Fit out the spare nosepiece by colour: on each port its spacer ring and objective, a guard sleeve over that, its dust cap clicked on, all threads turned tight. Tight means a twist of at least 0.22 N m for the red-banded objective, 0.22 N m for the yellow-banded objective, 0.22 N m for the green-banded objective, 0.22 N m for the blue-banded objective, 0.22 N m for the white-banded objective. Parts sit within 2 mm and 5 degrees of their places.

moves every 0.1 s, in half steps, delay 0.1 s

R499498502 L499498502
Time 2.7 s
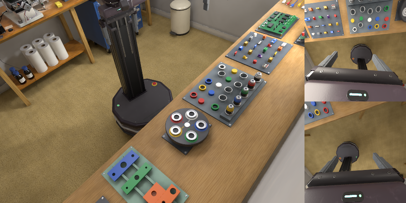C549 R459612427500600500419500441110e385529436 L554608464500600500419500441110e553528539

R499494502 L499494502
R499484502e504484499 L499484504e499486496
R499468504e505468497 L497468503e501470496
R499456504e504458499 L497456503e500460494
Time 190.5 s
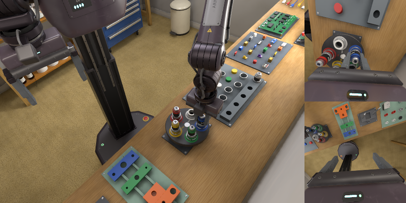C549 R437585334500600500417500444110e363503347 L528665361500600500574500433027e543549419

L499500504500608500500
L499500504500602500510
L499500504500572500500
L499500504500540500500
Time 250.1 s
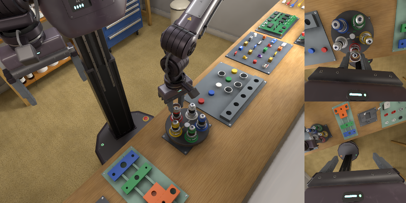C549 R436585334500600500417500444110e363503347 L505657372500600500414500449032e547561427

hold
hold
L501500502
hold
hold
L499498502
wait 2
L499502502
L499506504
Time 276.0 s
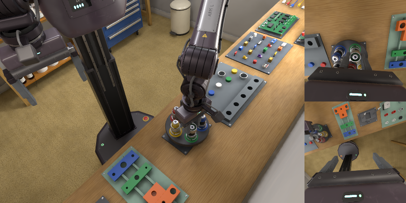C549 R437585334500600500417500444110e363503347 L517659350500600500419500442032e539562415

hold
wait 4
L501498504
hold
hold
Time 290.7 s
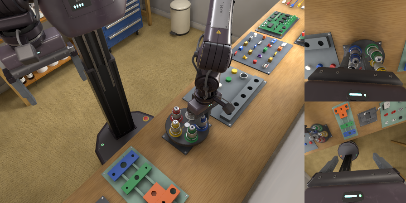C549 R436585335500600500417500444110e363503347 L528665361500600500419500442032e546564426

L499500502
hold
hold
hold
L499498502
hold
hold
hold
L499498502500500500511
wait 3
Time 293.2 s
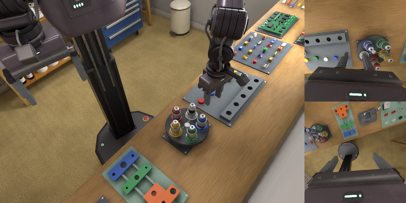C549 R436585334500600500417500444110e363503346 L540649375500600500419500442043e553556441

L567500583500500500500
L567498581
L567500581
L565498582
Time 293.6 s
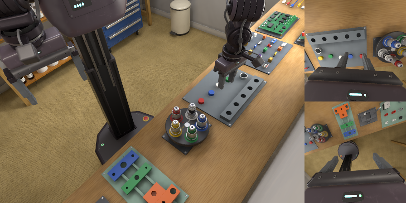C549 R437585335500600500417500444110e363503346 L555649393500600500419500442043e556554460

L565498582
L567498581
L565500580
L562500577
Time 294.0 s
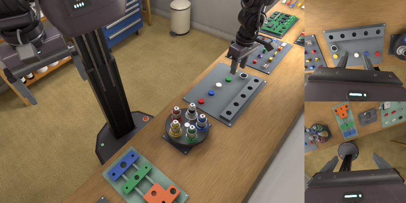C549 R437585335500600500417500444110e363503346 L571649411500600500419500442043e555554477

L556506569
L548518561
L538538550
L529560539e505506489
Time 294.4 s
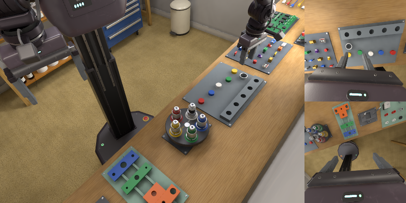C549 R437585335500600500417500444110e363503346 L583653426500600500419500442043e552554486

L520572524
L511572513
L502564509
L499548504
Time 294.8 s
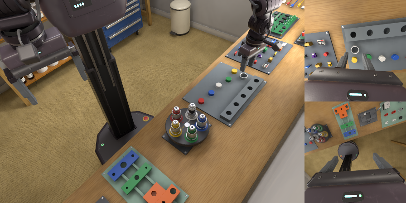C549 R437585335500600500417500444110e363503346 L588669431500600500419500442043e553556483

L498530501
L498514501
L498504501
hold
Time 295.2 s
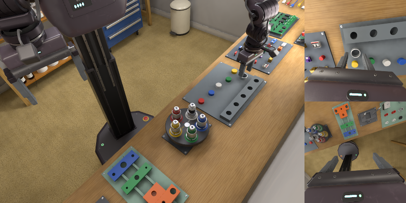C549 R437585335500600500417500444110e363503346 L588675432500600500419500442043e554559480

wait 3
L496496499
L494496498
hold
hold
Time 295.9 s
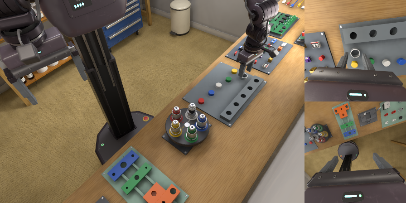C549 R437585335500600500417500444110e363503346 L587675431500600500419500442043e554559480

L498500501
L498516501
L496532501
L496530501
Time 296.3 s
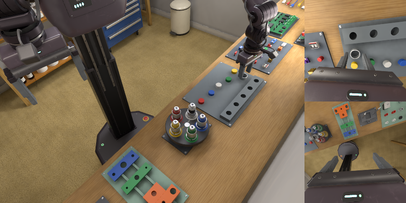C549 R437585335500600500417500444110e363503346 L587678431500600500419500442043e554560479

L498518499
L498508501
hold
hold
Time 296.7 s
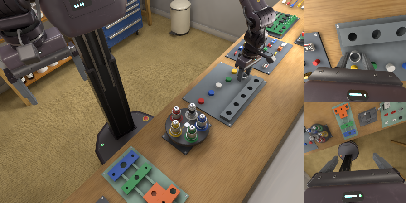C549 R437585335500600500417500444110e363503346 L587682431500600500419500442043e554562476

L498496501500500500460
L498496499500500500460
L498498499500500500460
hold
L498498501500500500490
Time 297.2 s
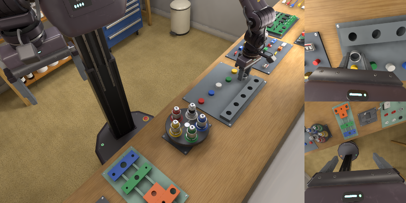C549 R437585335500600500417500444110e363503346 L587682431500600500419500442033e554562476

L498498501500500500490
L498498501500500500490
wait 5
L496488499
L494472498
L484444489
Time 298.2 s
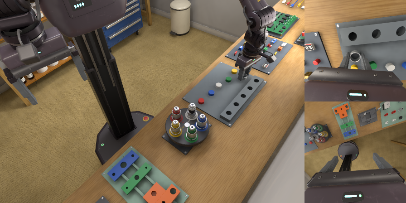C549 R437585335500600500417500444110e363503346 L587681431500600500419500442033e554562477

L472418480
L457410468
L446416456e500476508
L436426447e505480491
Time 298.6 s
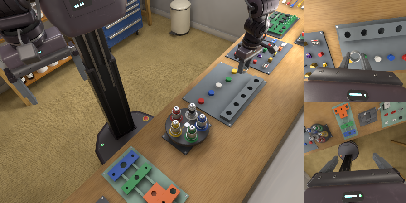C549 R437585335500600500417500444110e363503346 L582666427500600500419500442033e553556483

L430436444
L424456438500500500500
L417476432
L413488431
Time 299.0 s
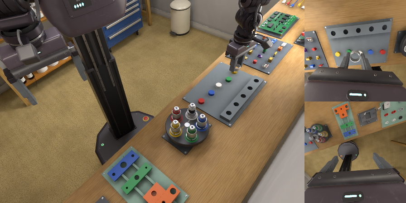C549 R437585335500600500417500445110e363503346 L567652414500600500419500442033e554553481

L413496431
L414498429e509502422
L415498431
L415498431
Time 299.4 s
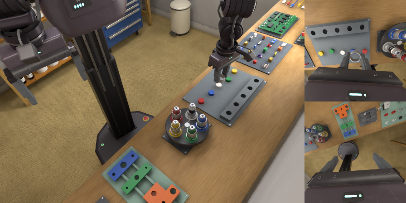C549 R437585335500600500417500444110e363503347 L548651398500600500419500442033e556555466

L417500434
L425498440
L434498447
L447498459e485502440
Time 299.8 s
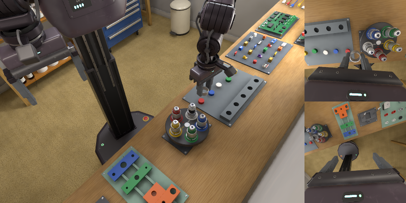C549 R437585334500600500417500444110e363503347 L530651383500600500419500442033e555557448

L460498470e487498455
L476500481
L486506492
L493516496
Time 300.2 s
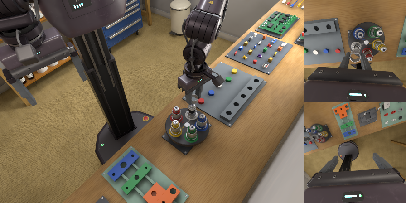C549 R436585334500600500417500444110e363503347 L521651375500600500419500442033e552557438

L498528499
L499526502
L499516502
hold
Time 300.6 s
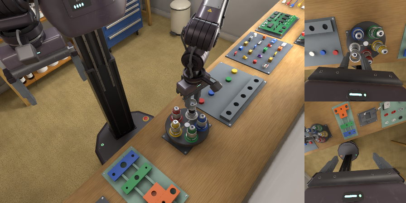C549 R437585335500600500417500444110e363503347 L520656374500600500419500442033e551560436

hold
hold
hold
hold
L501500504
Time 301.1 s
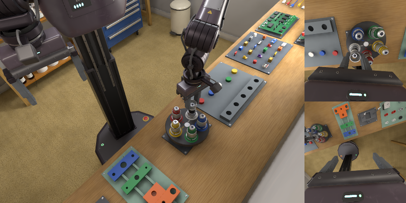C549 R436585335500600500417500444110e363503347 L520657374500600500419500442033e551560436

hold
hold
hold
L498502501
L499506502
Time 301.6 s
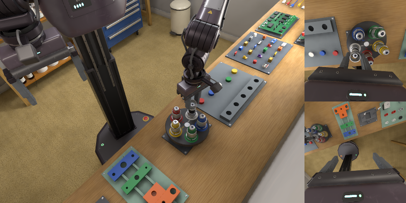C549 R437585335500600500417500444110e363503346 L521657375500600500419500442033e551561436

L499508502
L499508502
hold
L499504502
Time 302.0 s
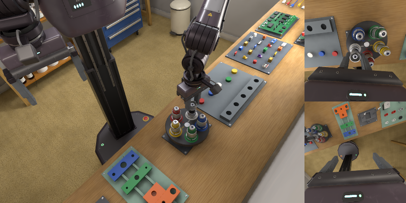C549 R437585334500600500417500444110e363503347 L521659375500600500419500442033e551561436

hold
hold
hold
L499506502
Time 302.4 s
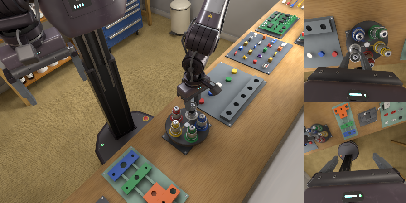C549 R437585334500600500417500444110e363503347 L521659375500600500419500442033e551562436

L499514502
L498518501
L498518501
L499516502
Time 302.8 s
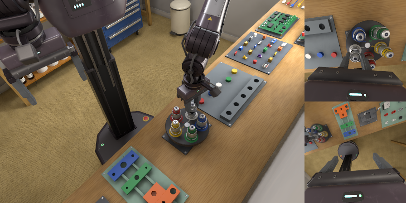C549 R437585335500600500417500444110e363503347 L521662375500600500419500442033e550563436

L499512502
hold
hold
hold
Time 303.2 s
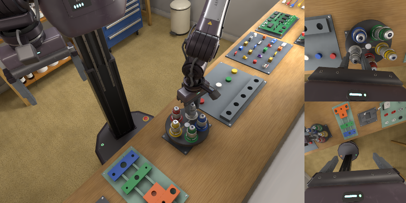C549 R437585335500600500417500444110e363503346 L521665375500600500419500442033e550564435

hold
L498500501500500500511
hold
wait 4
L499492504
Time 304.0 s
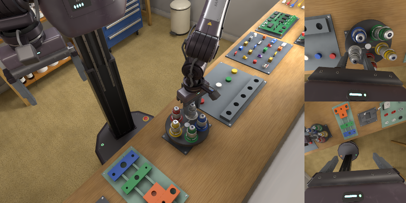C549 R437585334500600500417500444110e363503346 L520665375500600500419500442044e550565435

L499482504
L503464505
L506444510e508470508
L511444522500500500493
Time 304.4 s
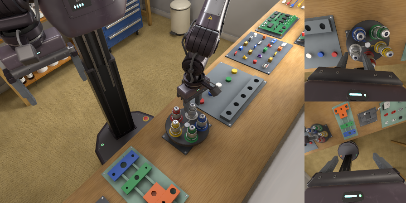C549 R437585334500600500417500444110e363503347 L521659375500600500419500442044e551563436

L520462539
L528482555
L534494565
L536502566
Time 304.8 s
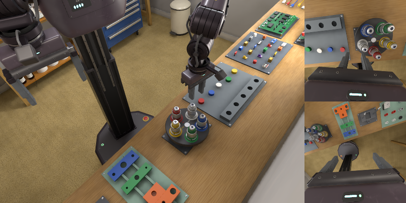C549 R436585334500600500417500444110e363503347 L526652385500600500419500442037e554558446

L532510558
L525526546
L518548534e500512523
L511564522e498518501
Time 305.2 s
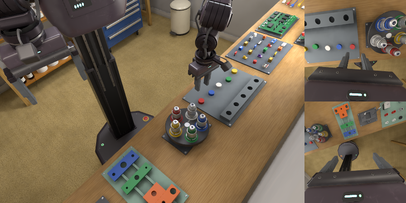C549 R437585335500600500417500444110e363503347 L533657396500600500419500442037e556558459

L505570512e497522489
L501564504
L499550502
L498532501
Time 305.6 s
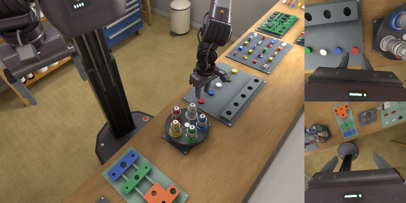C549 R437585334500600500417500444110e363503346 L534671398500600500419500442037e555563459

L498516501
L498506501
hold
hold
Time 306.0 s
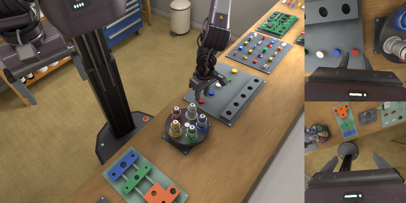C549 R437585335500600500417500444110e363503346 L534675398500600500419500442037e555565457

L499498502
hold
L499508502
L499526502
L498532501
L498524501
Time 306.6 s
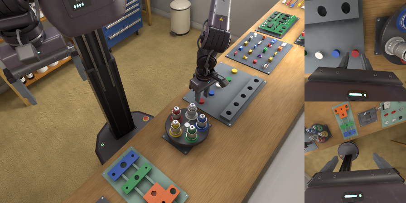C549 R437585335500600500417500444110e363503346 L534678399500600500419500442037e554566457

L498514501
hold
hold
L499498502500500500463
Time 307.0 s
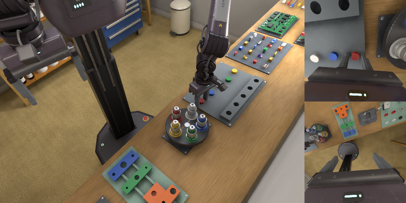C549 R437585335500600500417500444110e363503346 L534682399500600500419500442037e554568456

hold
hold
hold
hold
hold
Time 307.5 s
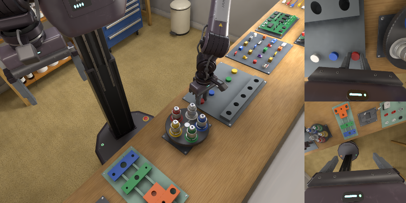C549 R437585335500600500417500444110e363503346 L534682399500600500419500442025e554568456

hold
hold
L498490501
L496478499
L489454493
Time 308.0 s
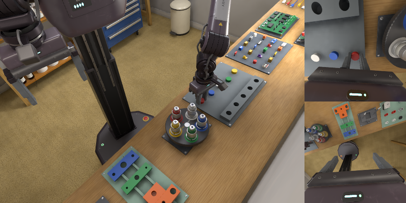C549 R437585335500600500417500444110e363503346 L534680398500600500419500442024e554568456

L479430486e506470493
L468420473
L458420464500502500500
L450426455
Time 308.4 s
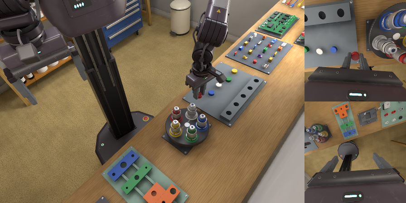C549 R437585335500600500417500444110e363503346 L529665394500600500419500442024e555563455

L447432452
L443440449500502500500
L440450448e482476422
L442470453500502500500e478470421
